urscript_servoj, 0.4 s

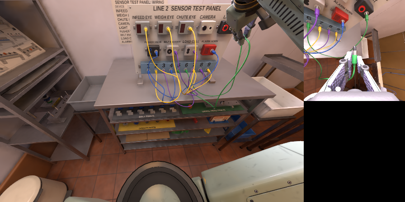R joints 75 116 -51 97 74 -104 -1, 719 -240 1220, 58 -51 -64, 13 -72 68, 13. Torso joints 581. Base. Head 10 45. Camera 236 14 1313, 70 12 -71, 17 -99 0
servoj([1.3047, 2.0270, -0.8909, 1.6951, 1.2965, -1.8184, -0.0128])
rq_move(228)
set_torso([0.581])
set_base([0.000, 0.000, 0.0000])
set_head([0.1732, 0.7847])

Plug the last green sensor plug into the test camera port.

servoj([0.8832, 2.1423, -1.1735, 1.2175, 1.2422, -1.8784, -0.0890])
rq_move(255)
set_base([0.000, 0.000, -0.0001])
set_head([0.1719, 0.7838])
